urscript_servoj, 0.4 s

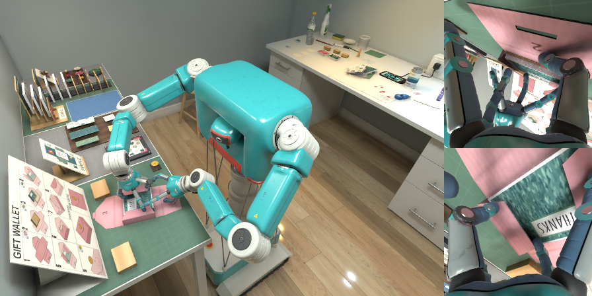R joints 70 26 -65 79 77 -102 69, 457 -110 36, -17 -14 -98, 98 -10 -15, 71, tips 0 -42 123, 97 0 108, 0 42 123, -95 0 110. L joints 56 32 -82 121 7 -54 50, 380 -51 48, 51 -67 -55, -12 57 -81, 78, tips 0 45 123, 91 0 113, 0 -47 123, -96 0 109. Torso joints 421. Base. Camera 587 664 881, -43 -62 -66, -82 57 0
servoj([1.2222, 0.4476, -1.1397, 1.3811, 1.3408, -1.7743, 1.2120]) # right
rq_move(112) # right
set_thumb([0.000, -0.042, 0.123]) # right
set_index([0.097, 0.000, 0.108]) # right
set_middle([0.000, 0.042, 0.123]) # right
set_ring([-0.095, 0.000, 0.110]) # right
servoj([0.9778, 0.5549, -1.4314, 2.1141, 0.1146, -0.9469, 0.8726]) # left
rq_move(97) # left
set_thumb([0.000, 0.045, 0.123]) # left
set_index([0.091, 0.000, 0.113]) # left
set_middle([0.000, -0.047, 0.123]) # left
set_ring([-0.096, 0.000, 0.109]) # left
set_torso([0.421])
set_base([0.000, 0.000, 0.0000])

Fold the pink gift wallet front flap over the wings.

servoj([1.1872, 0.4924, -1.1362, 1.4897, 1.2758, -1.7236, 1.3126]) # right
rq_move(114) # right
set_index([0.096, 0.000, 0.108]) # right
set_middle([0.000, 0.041, 0.123]) # right
set_ring([-0.097, 0.000, 0.108]) # right
servoj([0.9713, 0.5556, -1.4342, 2.1058, 0.1105, -0.9375, 0.8740]) # left
rq_move(68) # left
set_thumb([0.000, 0.059, 0.122]) # left
set_index([0.094, 0.000, 0.110]) # left
set_middle([0.000, -0.047, 0.124]) # left
set_base([0.000, 0.000, -0.0003])
